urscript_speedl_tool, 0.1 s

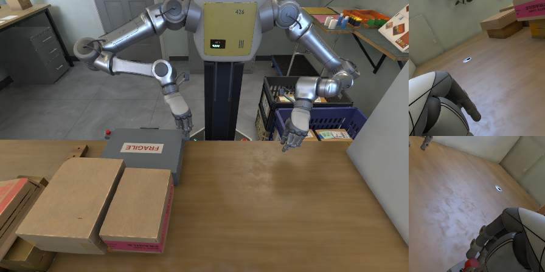R -83 559 627, 1 100 -4, 48 -3 -87, 8, tips 17 38 133, 26 63 135, 6 61 135, -11 47 60. L 303 589 562, -23 96 -12, 15 16 98, 16, tips 15 -28 134, 16 -73 136, 7 -47 80, -11 -43 72. Base. Camera 682, -1 69 72, 100 1 0

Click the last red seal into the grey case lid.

speedl(in_tool([0.000, -0.005, 0.010, 0.00, 0.00, 0.00]), a=5) # right
rq_move(255) # right
set_thumb([0.000, 0.000, 0.000]) # right
set_index([0.000, 0.000, 0.000]) # right
set_middle([0.000, 0.000, 0.000]) # right
set_ring([0.000, 0.000, 0.000]) # right
speedl(in_tool([0.000, 0.000, 0.000, 0.00, 0.00, 0.00]), a=5) # left
rq_move(215) # left
set_thumb([0.000, 0.000, 0.000]) # left
set_index([0.000, 0.000, 0.000]) # left
set_middle([0.000, 0.000, 0.000]) # left
set_ring([0.000, 0.000, 0.000]) # left
set_base([0.000, 0.000, 0.00])
